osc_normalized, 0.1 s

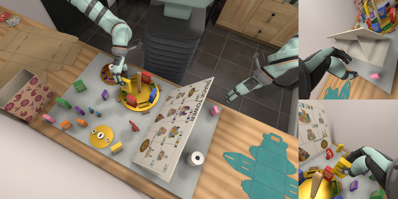R 467 -167 198, 19 29 -94, 96 -26 12, 13, tips 13 27 104, 20 52 105, 6 52 105. L 461 289 240, -1 0 -100, -71 71 0, 36, tips 13 -15 105, 21 -63 106, 5 -64 106. Base. Camera 831 -9 825, -43 -5 -90, -20 98 4

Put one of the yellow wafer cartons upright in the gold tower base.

[-0.102, 0.003, 0.014, 0.012, -0.023, 0.155, 0.99, 0.000, 0.000, 0.000, 0.000, 0.000, 0.000, 0.000, 0.000, 0.000, 0.000, 0.000, 0.000, 0.000, 0.000, 0.000, 0.10, 0.000, 0.000, 0.000, 0.000, 0.000, 0.000, 0.000, 0.000, 0.000, 0.000, 0.000, 0.000]
